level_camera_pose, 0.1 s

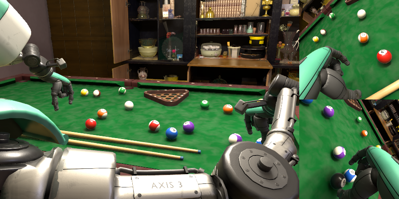R 306 329 679, 17 97 16, -15 -13 98, 41, tips 15 9 124, 15 86 125, 6 44 74, -10 40 66, -22 39 60. L -331 291 919, 0 100 -1, -36 -1 -93, 42, tips 15 -8 125, 15 -86 126, 6 -44 74, -10 -40 66, -22 -39 60. Base. Camera 396, -1 29 96, 100 2 0
R577582420517597516485487598041t500500500i500500500m500500500r500500500l500500500 L417573480500600499464499407042t500500500i500500500m500500500r500500500l500500500 B500500500

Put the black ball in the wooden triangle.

R579585418519597515485488598042m501500500
